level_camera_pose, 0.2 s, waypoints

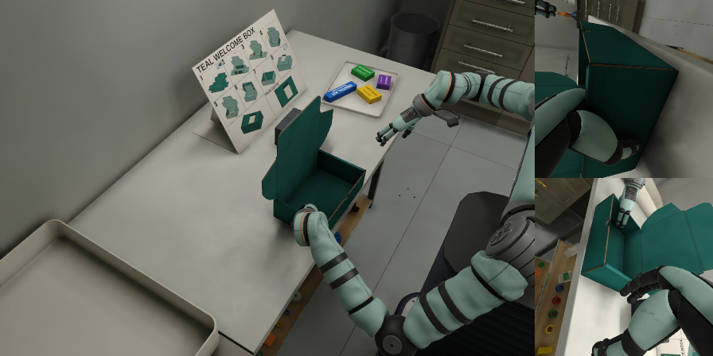R 352 881 965, -11 96 25, -93 0 -38, 62, tips 13 2 104, 18 76 105, 3 76 105. L 73 990 755, -47 82 33, -52 4 -85, 5, tips 11 -30 104, 17 -47 105, 3 -49 105. Base. Camera 1860, 0 73 68, 100 0 0
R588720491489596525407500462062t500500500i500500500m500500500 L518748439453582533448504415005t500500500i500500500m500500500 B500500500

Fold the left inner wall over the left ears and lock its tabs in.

Rm500501500 L518747439453582533448504415018t501509500i500491500m500491500
